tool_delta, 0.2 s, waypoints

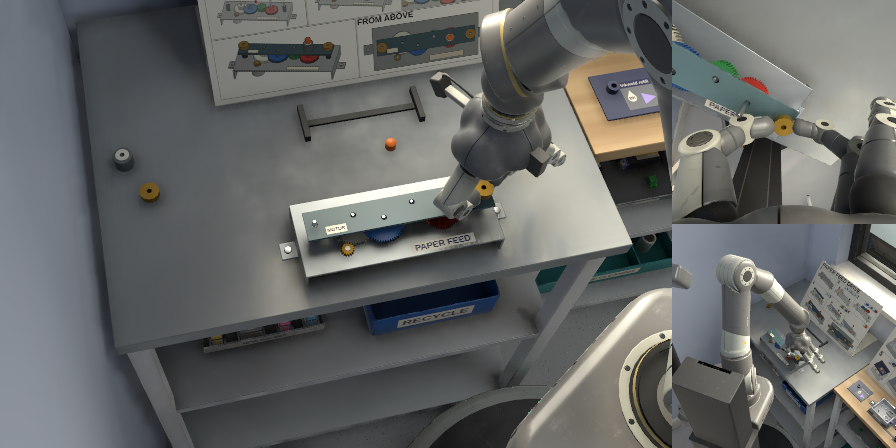R 220 939 573, 3 100 2, 74 -4 67, 20, tips 0 -23 158, 30 113 167, 0 20 159, -30 109 170. Base. Camera 1004, 3 87 49, 100 -4 0

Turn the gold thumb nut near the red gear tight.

R501500501500502463503t500498499i500501499m500501499r500500500
